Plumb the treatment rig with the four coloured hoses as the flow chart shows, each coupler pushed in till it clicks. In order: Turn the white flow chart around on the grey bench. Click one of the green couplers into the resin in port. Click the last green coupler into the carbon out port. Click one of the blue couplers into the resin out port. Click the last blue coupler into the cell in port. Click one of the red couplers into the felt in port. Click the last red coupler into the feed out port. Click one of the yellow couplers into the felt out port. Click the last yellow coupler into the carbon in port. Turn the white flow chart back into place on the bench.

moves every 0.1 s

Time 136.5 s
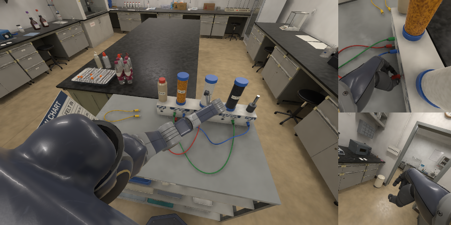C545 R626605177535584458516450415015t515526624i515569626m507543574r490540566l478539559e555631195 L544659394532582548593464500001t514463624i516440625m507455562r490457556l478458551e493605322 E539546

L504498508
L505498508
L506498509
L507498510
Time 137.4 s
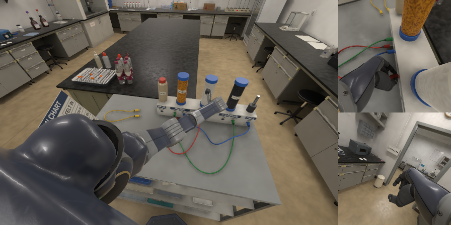C545 R626605177535584458516450415015t515526624i515569626m507543574r490540566l478539559e556631196 L546658397531582548593464501000t510459622i515436626m507455562r490457556l478458551e498601324 E539546

L505498504t504486495i503520494
L504498503t500501500i500501500
L502499501t500502500i500499500
L500500499t500504500i500499499
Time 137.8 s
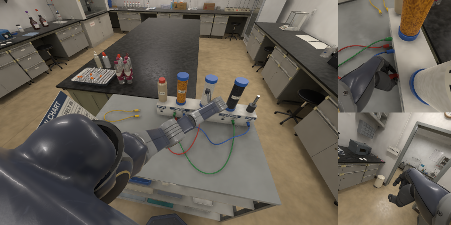C546 R626605177535584457516450415015t515526624i515569626m507543574r490540566l478539559e556631195 L546658397532581548593463500000t510459622i514432626m507455562r490457556l478458551e496602323 E539546

L498499496t500505500i500499499
L497497494t501510501i500496499m500501503r500501502l500501501e492505501
L495492493t503511502m500501506r500503503l501503503e491504502
L494487493t504509502i501498500r500502506l501502505
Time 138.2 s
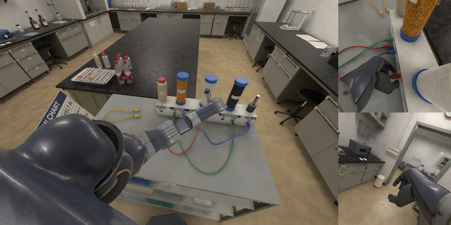C546 R626605176534584458516450415015t515526624i515569626m507543574r490540566l478539559e555631195 L544655394533581549593463499013t511470623i515428625m507456567r490459558l478460553e492604323 E539546

L493482493500501500500t504506502i501502500m500500506r500501504
L492479491500503500500i500503500m500500506l500500502
L490480491501508501500i500503500r500500502l500500502
L487483491501514502500r500500502
